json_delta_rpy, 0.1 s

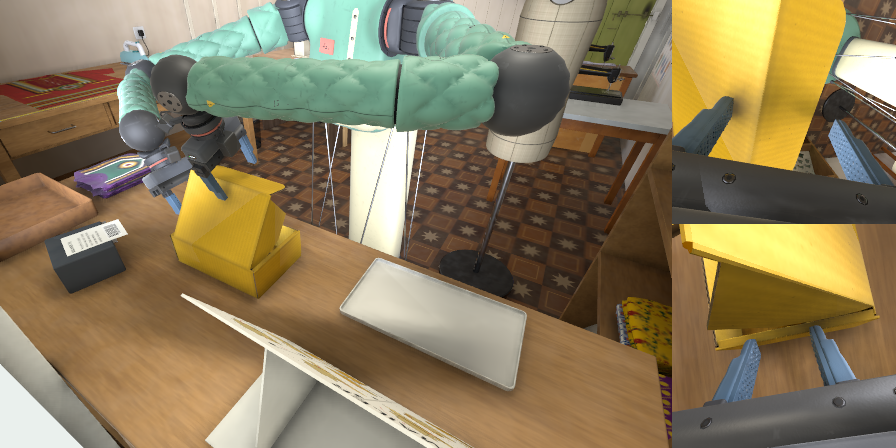R 720 36 932, -10 50 -86, 98 20 0, 50. L 673 160 1053, -36 -7 -93, -91 -18 37, 96. Base. Camera 1024 727 1390, -62 -52 -59, -65 76 0

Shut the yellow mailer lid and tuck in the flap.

{"right": {"position": {"x": 0.3, "y": -0.2, "z": -0.3}}, "left": {"position": {"x": 0.2, "y": 0.1, "z": -7.2}, "rotation": {"roll": 0.2, "pitch": -1.2, "yaw": 0.0}, "grip": 0.75}}
